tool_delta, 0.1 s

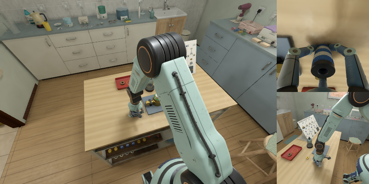R -21 739 408, 0 100 1, -98 0 19, 36, tips 0 -26 146, 23 13 146, -23 13 146. Base. Camera 1553, 0 77 63, 100 0 0

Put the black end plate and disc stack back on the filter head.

R499500492500500500485t500513495i484491493m517490492 B500500500
